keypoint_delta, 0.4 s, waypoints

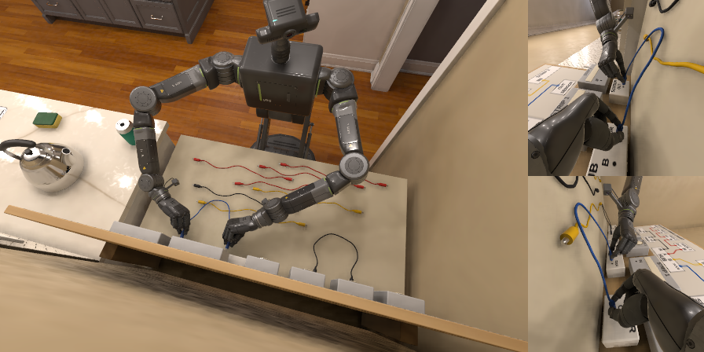R -353 967 207, 5 61 -79, 91 -35 -21, 2, tips 13 34 124, 16 58 126, 6 44 68, -10 41 60, -22 40 55. L -173 968 164, -44 59 -67, 88 42 -21, 2, tips 13 -34 125, 16 -57 126, 6 -44 68, -10 -42 61, -22 -40 55. Base. Camera 1013, -4 91 41, 100 4 0

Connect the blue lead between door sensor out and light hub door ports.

R503500499497499499489502500t501508498i501494498m500500499r500501499l500500500 L496500500501498498509502496t502491497i501508498m500500500r500500500l500499499 B500500500
